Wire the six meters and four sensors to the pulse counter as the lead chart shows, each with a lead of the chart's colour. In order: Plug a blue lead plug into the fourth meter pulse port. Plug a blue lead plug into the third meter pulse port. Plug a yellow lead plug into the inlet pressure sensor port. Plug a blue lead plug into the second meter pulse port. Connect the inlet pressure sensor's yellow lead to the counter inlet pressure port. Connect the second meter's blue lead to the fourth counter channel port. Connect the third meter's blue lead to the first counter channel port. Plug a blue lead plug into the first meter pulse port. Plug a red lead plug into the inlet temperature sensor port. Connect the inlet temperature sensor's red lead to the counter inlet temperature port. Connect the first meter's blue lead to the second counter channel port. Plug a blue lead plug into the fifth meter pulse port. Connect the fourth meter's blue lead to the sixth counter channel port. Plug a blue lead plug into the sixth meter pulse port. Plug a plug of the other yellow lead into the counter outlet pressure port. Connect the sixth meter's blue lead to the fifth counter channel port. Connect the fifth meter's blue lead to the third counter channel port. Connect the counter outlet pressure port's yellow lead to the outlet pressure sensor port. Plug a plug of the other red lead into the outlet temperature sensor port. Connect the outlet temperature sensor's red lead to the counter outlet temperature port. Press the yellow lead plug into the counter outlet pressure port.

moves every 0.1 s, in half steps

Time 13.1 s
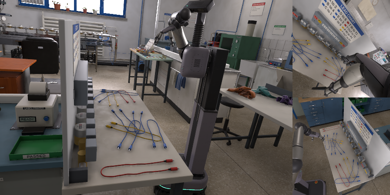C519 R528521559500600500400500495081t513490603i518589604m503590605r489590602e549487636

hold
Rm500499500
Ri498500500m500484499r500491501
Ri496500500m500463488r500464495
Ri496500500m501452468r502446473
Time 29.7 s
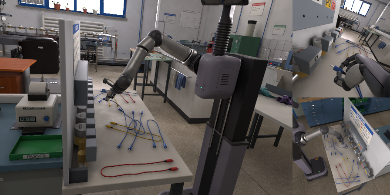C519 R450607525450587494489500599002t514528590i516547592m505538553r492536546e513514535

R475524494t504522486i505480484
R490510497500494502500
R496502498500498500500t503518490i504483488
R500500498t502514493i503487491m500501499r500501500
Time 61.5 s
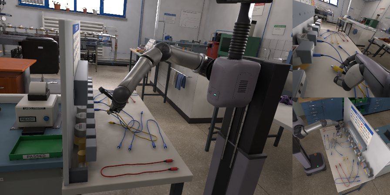C519 R467604478451585519538501592002t514528590i515547591m506538553r492536547e521526491

B501546499
B501554499
B501558498
B501558498
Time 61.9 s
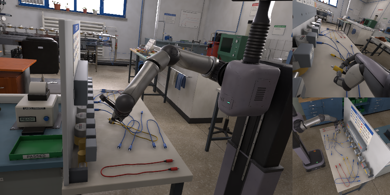C519 R473604454451585520538500592002t514528590i515547591m506538553r492536547e527526469

B501554499
R502498502 B501546499
B501535499
B500522500
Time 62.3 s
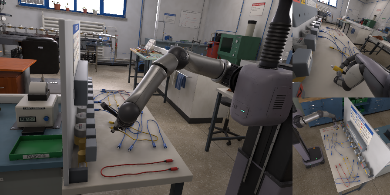C519 R478604436451585521539500592002t514528590i515547591m506538553r492536547e532526450

hold
hold
hold
hold
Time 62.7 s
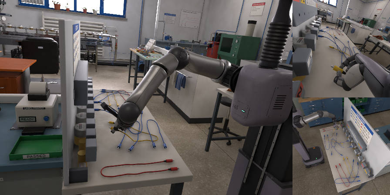C519 R478604436451585520539500592002t514528590i515547591m506538553r492536547e533526448

hold
hold
hold
hold
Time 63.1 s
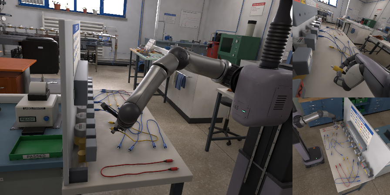C519 R478604436451585520539500592002t514528590i515547591m506538553r492536547e533526448

R504500494500494500500
R505502484500486498500
R507506459500474498500
R509510435498464496500
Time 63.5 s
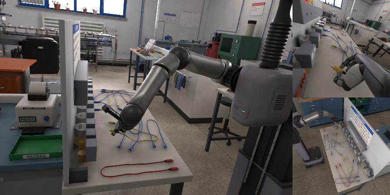C519 R478605431450585515529500596002t514528590i515547591m506538553r492536547e533525447

R512516411500460496500
R513518399500458496500
R513518397500458496500
R509518405498458496500
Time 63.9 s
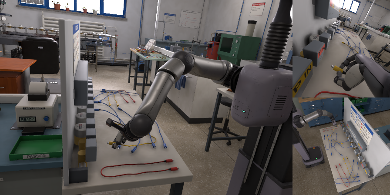C519 R480609414451587502503500600002t514528590i515547591m506538553r492536547e536528439

R503512426500460496500
R494508450500466498500
R490504473500476498500
R489500487
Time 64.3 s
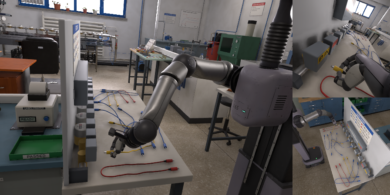C519 R479611405453588493485500599002t514529590i515547591m506538553r492536547e537530435

R492498495
hold
hold
hold
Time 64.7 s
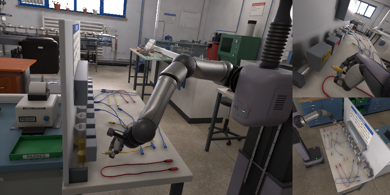C519 R478611404453588492483500599002t514528590i515547591m506538553r492536547e537531435

R490498501500502502500
R480498499500502504500
R474498496
R475498494
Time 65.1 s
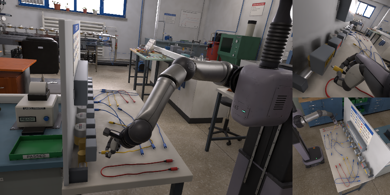C519 R474611404452587493484500599002t514528590i515547591m506538553r492536547e537533435

R477498494
R483498493
R488498495
hold
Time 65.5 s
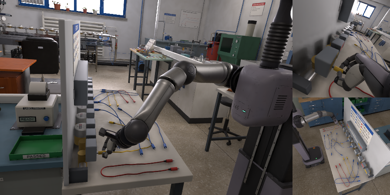C519 R472611403452587493484500599002t513529590i515547592m506538553r492536547e538537434

hold
hold
hold
R494496494t505521487i505480484r500501499
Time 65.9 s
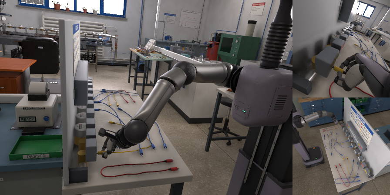C519 R472611403452587493484500599002t513529590i515547592m506538553r492536547e538537433

R489496493t505522486i505479483
R487496491t505522485
R483498489i505478482
R481498489
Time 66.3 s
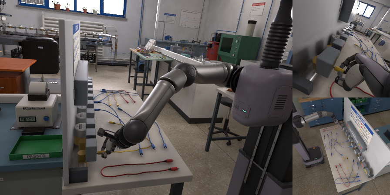C519 R471611403452587493485500599001t512530589i515548592m506538553r492537547e538538433

R479498489
R479496489
R483496489
hold
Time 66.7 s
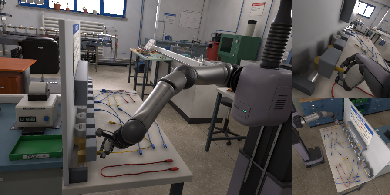C519 R470611402452587493485500599000t512530589i515549592m506538553r492537547e538540432

R485496491
R492496495
R498496498
R502496500
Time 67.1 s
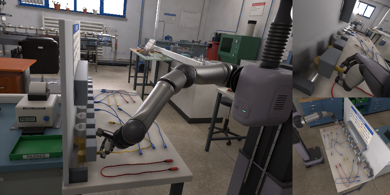C519 R470611403451587493484500599000t512530589i515548592m506538553r492537547e538539433

R506496502
hold
hold
hold
